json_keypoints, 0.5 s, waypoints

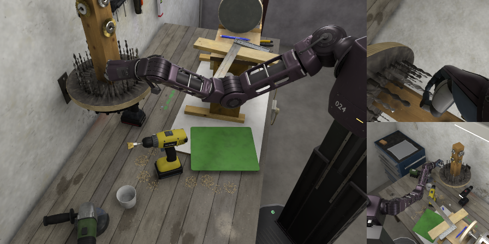R 610 -527 1309, -4 -95 -32, 100 -4 -2, 1, tips 14 27 90, 16 43 91, 6 38 52, -8 36 47, -18 35 42. Camera 784 274 1875, -33 -61 -72, -88 48 0
{"arm": {"points": [614.6, -413.2, 1346.6, 599.2, -526.5, 1308.8, 619.9, -527.3, 1308.5], "thumb": [14.3, 26.8, 90.0], "index": [16.0, 42.8, 91.1], "middle": [5.6, 37.6, 52.5], "ring": [-8.2, 35.7, 47.1], "little": [-18.5, 35.4, 42.4]}}

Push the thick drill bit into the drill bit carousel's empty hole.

{"arm": {"points": [616.1, -415.5, 1342.0, 601.1, -528.8, 1304.1, 621.1, -529.6, 1303.8], "thumb": [13.9, 29.8, 89.0], "index": [16.9, 38.0, 87.6], "middle": [5.6, 37.4, 52.7], "ring": [-8.3, 35.8, 47.0], "little": [-18.2, 35.4, 42.3]}}
